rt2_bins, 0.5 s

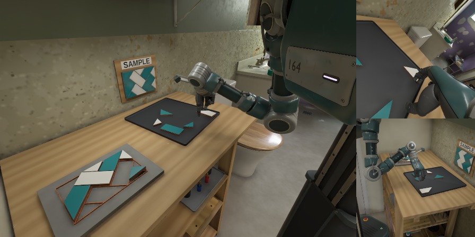R 201 -451 71, -1 1 -100, -40 -92 0, 55, tips 15 12 124, 24 82 125, 6 82 125, -10 40 66, -21 39 59. Base. Camera 294 263 424, 3 -87 -49, -100 -2 -1

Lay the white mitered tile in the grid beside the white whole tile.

0 92 76 116 128 128 78 107 128 128 128 128 128 128 128 128 128 128 128 128 128 128 128 128 128 128
